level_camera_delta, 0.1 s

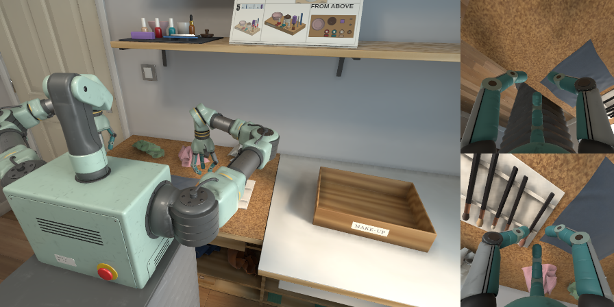R -106 565 908, 0 100 0, -97 0 25, 32, tips 0 -24 147, 21 12 146, -21 12 146. L -514 481 921, 0 100 0, 55 0 84, 40, tips 0 28 147, 24 -14 146, -24 -14 146. Base. Camera 666, 0 47 88, 100 -1 0

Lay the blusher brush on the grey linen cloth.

R499513501500500500501t500500499i500500500m500500500 L490506506500485500500t500500501i500500500m500500500
